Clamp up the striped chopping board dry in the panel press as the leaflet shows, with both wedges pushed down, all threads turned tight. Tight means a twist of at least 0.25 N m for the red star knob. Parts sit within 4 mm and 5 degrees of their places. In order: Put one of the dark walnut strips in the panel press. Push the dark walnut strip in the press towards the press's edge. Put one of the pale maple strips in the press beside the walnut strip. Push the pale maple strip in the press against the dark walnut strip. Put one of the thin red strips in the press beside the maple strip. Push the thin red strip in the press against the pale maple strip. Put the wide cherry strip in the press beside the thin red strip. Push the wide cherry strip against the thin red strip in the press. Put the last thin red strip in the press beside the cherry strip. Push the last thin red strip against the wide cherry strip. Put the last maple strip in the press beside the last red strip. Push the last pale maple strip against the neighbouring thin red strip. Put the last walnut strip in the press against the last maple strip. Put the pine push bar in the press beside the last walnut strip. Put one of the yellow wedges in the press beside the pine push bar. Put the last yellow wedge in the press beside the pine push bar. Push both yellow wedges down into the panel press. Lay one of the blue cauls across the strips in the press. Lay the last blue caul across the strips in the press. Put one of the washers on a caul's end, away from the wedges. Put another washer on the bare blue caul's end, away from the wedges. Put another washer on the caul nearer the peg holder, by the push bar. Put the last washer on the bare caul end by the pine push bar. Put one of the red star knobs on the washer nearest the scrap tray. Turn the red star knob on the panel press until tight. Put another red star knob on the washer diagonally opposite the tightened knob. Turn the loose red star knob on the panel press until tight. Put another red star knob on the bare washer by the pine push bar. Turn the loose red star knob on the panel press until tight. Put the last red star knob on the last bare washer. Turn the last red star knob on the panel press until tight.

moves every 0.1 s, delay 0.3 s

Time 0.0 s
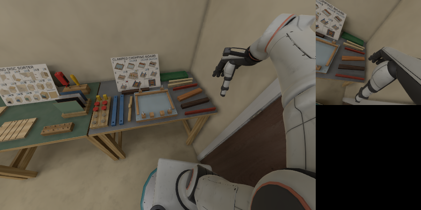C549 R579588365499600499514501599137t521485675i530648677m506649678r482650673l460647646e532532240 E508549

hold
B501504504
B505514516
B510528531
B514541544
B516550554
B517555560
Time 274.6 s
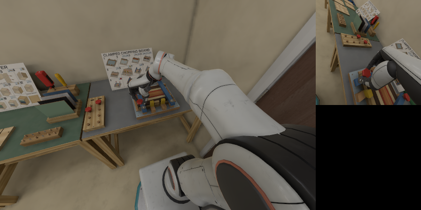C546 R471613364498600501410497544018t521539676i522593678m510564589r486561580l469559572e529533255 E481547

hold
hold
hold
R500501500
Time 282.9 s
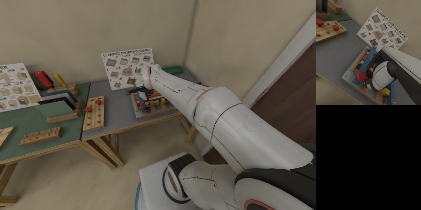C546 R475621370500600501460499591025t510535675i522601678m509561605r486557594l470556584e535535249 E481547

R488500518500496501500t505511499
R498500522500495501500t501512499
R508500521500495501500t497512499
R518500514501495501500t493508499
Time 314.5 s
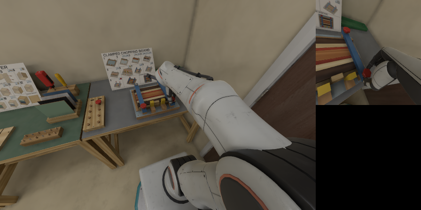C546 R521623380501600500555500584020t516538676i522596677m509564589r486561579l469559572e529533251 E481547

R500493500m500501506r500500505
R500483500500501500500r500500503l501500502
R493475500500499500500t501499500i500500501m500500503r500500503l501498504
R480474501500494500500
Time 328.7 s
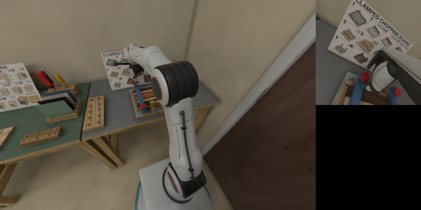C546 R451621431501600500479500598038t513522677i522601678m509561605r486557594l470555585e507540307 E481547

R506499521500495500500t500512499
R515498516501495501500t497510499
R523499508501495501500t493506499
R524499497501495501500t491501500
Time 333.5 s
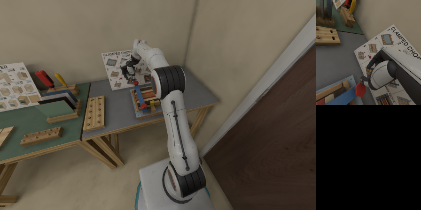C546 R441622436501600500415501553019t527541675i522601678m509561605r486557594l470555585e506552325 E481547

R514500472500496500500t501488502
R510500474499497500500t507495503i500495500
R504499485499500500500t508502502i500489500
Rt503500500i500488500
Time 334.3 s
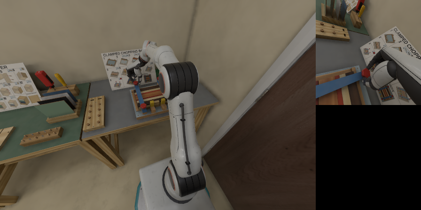C546 R452622427500600501411500545019t519538677i522594679m509561605r486557594l470555585e512545318 E481547

R499499498500506500500m500500495r500500496l501501496
R499498498500516501500i505465486m500500495r500500496l501501496
R498498497500523501500m500500496r500500496
R498498498501526500500m500500496r500501496l500501497
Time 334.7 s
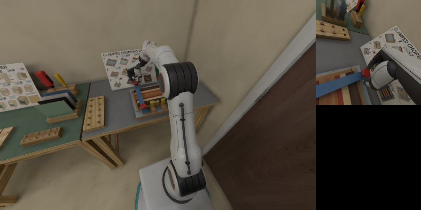C546 R453622427500600500411500545015t519541676i522593677m509561601r486557590l470556581e512545318 E481547

R498498498501526500500t511538486i506467488m500500496r500501496l500501497
R498498498501526500500t514539486m500500496r500501496l500501497
R498498498501526500500m500501496r499501496l500501497
R498498498501526500500
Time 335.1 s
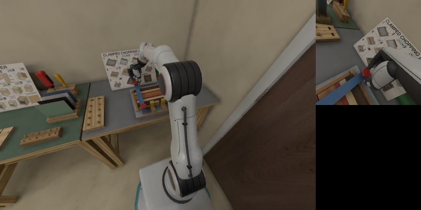C546 R453622427500600499428501569013t513542675i522591676m509562596r486557586l470557577e512541311 E481547

R497498498501526500500t518539486m500502498r499502498l500501498
R497498498500526500500
R497498498500526499500t521539486i503469488m500501499r500502499
R497498498501526499500t523539486r500502499
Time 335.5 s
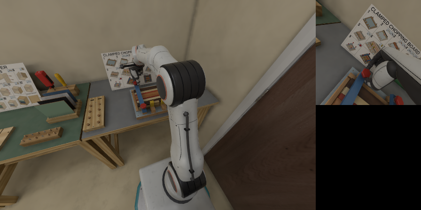C546 R453622427500600499459501591013t510542675i524590677m509562590r486558581l469558573e511539305 E481547

R496498498501523499500
R496497498501517500500
R496497499501512500500t525539486i505470489
R500499499500496500500
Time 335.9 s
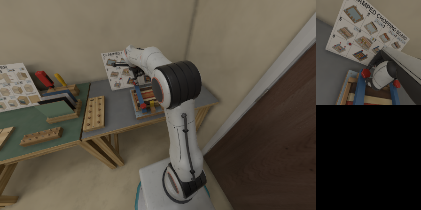C546 R453622427500600499495500600013t509543675i522590676m509564589r486560580l469559572e507539304 E481547

R500499499t527539485
hold
hold
hold
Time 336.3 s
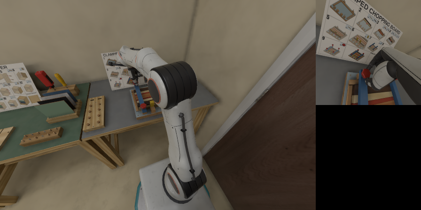C546 R453622427500600500510500600013t509543675i522590676m509564589r486561579l469559572e506539304 E481547

R500499499500500500500
hold
hold
hold
Rt515526492i503480494
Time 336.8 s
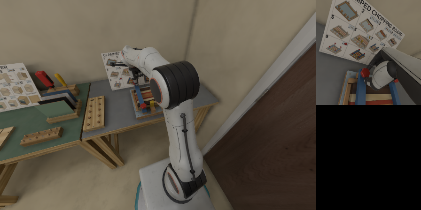C546 R454622427501600500502500600013t515543675i522591677m509564589r486561579l469559572e507539304 E481547

Rt504506499i501495499
Rt500499500i500501500
Rt501499500i500501500
Rt502499500i500502500
Rt503498500i500502500
Rt504493500i499506500m500499504r500499502l500499502
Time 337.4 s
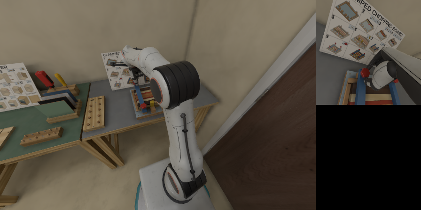C546 R454622427500600500502500600016t513541675i522592677m509564589r486561579l469559572e507539304 E481547

Rt507492501i499507501m500498509r501495505l500497507
Rt508493501i500505501m500497511r501497508l500498505
Rt504498501i500501501m500499510r500499505l501497505
R501496499t501501500m500500507r499500503l501499506
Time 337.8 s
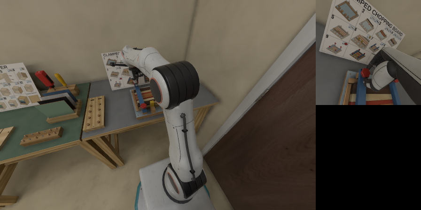C546 R454622427500600500502500600023t516536675i521597677m509563591r486560581l469558573e507539304 E481547

R499486500500501501500m500500503r499500503
R499473498m499501503
R501461493500499500500r500500503l501500502
R505456486500496500500t500496501i500504500r500500503
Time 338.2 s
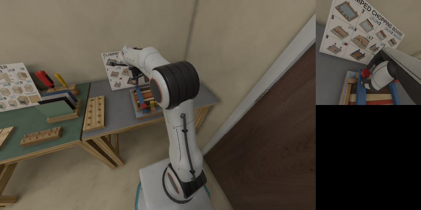C546 R454621427500600500503500600027t521533676i521600678m509561603r486557587l469555581e507539304 E481547

R510459474500492500500t500490501i500509500r500500503
R513465464500488500500t500486500i500514499r500500503l500500501
R514468459500486500500i500511500
R514469459500486500500i500506500
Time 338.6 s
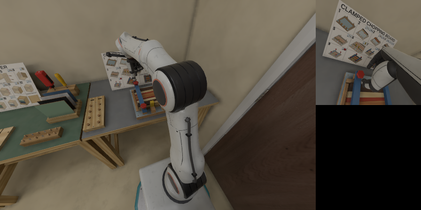C546 R455605423500600500499500600030t521531677i522602678m509562605r486557591l470555584e509537300 E481547

R514471461499487500500
R513475465499489500500
R510482474498492500500
R506488483498495499500
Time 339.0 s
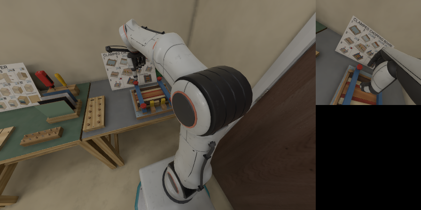C546 R459593408499600501482498598048t521519676i521615678m508562605r486557594l470555585e518532284 E481547

R503495493
R501499498499499500500
R501500500
hold
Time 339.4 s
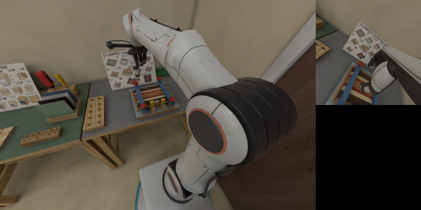C546 R463585396500600501469499595049t521519676i521615678m508562605r486557594l470555585e524531273 E481547

hold
hold
hold
hold
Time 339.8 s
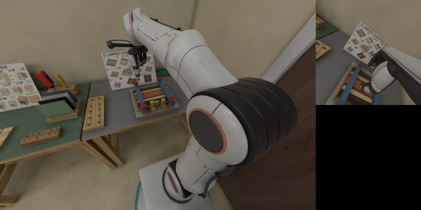C546 R463585396500600500469500595049t521519676i521615678m508562605r486557594l470555585e524531273 E481547

hold
hold
hold
hold
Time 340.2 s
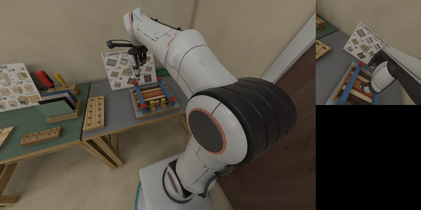C546 R464585396500600500469500595049t521519676i521615678m508562605r486557594l470555585e524531273 E481547

hold
hold
hold
hold
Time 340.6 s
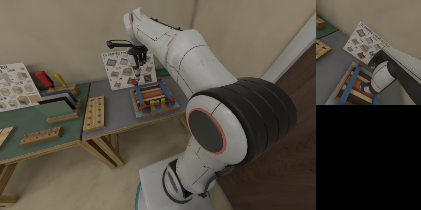C546 R464585396500600500469500595049t521519676i521615678m508562605r486557594l470555585e524531273 E481547

done
